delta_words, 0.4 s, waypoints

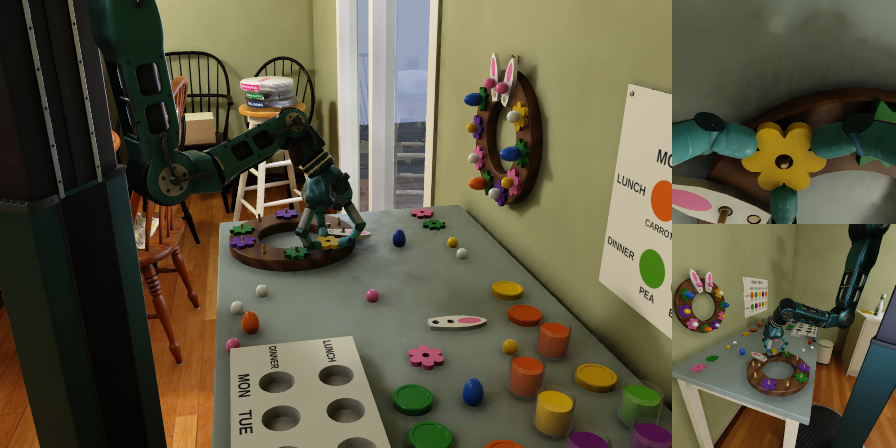R -26 491 1123, 0 100 0, -96 0 26, 39, tips 0 -28 136, 24 14 136, -24 14 136. Base. Camera 521, -1 37 93, 100 2 0

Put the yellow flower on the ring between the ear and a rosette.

R down 6 cw 1 close 15t500503498i496497498m504499499 B500500500
